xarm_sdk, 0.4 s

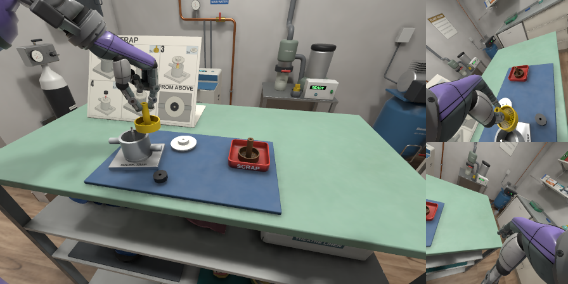R 388 -161 217, 0 0 -100, 91 -42 0, 96, tips 15 -12 123, 21 106 124, 4 106 125, -13 107 122. L 499 309 169, 0 -1 -100, -84 55 -1, 3, tips 15 -33 124, 16 -57 126, 6 -44 66, -10 -41 59. Head 22 34. Camera 204 33 326, 77 31 -56, 38 -93 0
right.set_servo_cartesian([388.2, -160.9, 216.5, 179.9, -0.1, 65.1])
right.set_gripper_position(850)
right.move_thumb(14.9, -12.0, 123.1)
right.move_index(21.1, 105.6, 124.2)
right.move_middle(3.9, 106.3, 125.3)
right.move_ring(-12.5, 106.7, 121.6)
left.set_servo_cartesian([498.9, 309.0, 169.1, -179.6, -0.2, -123.3])
left.set_gripper_position(26)
left.move_thumb(15.2, -32.9, 124.2)
left.move_index(15.8, -57.2, 125.8)
left.move_middle(6.3, -44.4, 66.1)
left.move_ring(-9.9, -40.5, 58.5)
head.move(22.1, 34.1)

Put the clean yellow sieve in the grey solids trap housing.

right.set_servo_cartesian([388.2, -160.9, 216.6, 179.9, 0.0, 65.0])
left.set_servo_cartesian([494.8, 358.4, 175.8, -180.1, 0.1, -123.3])
left.set_gripper_position(4)
left.move_thumb(16.1, -41.8, 121.3)
left.move_index(17.0, -48.7, 122.7)
left.move_middle(6.4, -45.5, 63.2)
left.move_ring(-9.9, -42.1, 55.8)
